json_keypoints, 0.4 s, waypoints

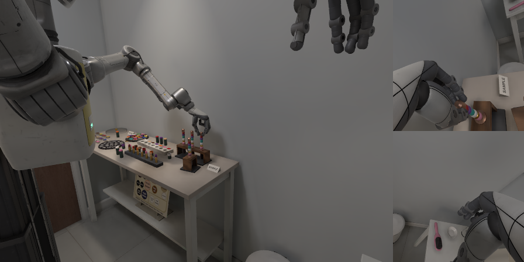R 500 -454 1337, 0 0 -100, 100 0 0, 104, tips 9 -10 133, 25 112 135, 7 113 135, -11 113 131. L 646 302 971, 0 0 -100, -85 52 0, 10, tips 16 -37 134, 26 -63 135, 6 -64 135, -11 -45 63. Base. Camera 169 -697 1298, 39 88 -27, 91 -42 -2
{"right": {"points": [500.5, -454.2, 1457.4, 438.4, -454.1, 1337.6, 562.1, -454.0, 1337.3], "thumb": [8.8, -10.0, 133.1], "index": [24.9, 112.3, 134.9], "middle": [6.5, 112.7, 135.3], "ring": [-11.4, 113.1, 131.3]}, "left": {"points": [645.4, 302.2, 1090.6, 632.8, 310.2, 970.6, 658.7, 294.4, 970.6], "thumb": [16.4, -37.2, 134.0], "index": [25.7, -63.3, 135.1], "middle": [6.3, -64.3, 135.0], "ring": [-10.7, -45.0, 62.5]}, "base": [0.0, 0.0, 0.000]}

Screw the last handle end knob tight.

{"right": {"points": [499.5, -453.4, 1458.2, 437.4, -453.3, 1338.3, 561.1, -453.2, 1338.1]}, "left": {"points": [646.0, 302.6, 1090.9, 629.0, 300.4, 970.9, 662.6, 305.1, 970.9], "thumb": [16.3, -34.7, 133.7], "index": [25.7, -65.9, 135.1], "middle": [6.6, -67.3, 135.1], "ring": [-10.7, -44.2, 63.4]}, "base": [0.1, 0.1, 0.000]}
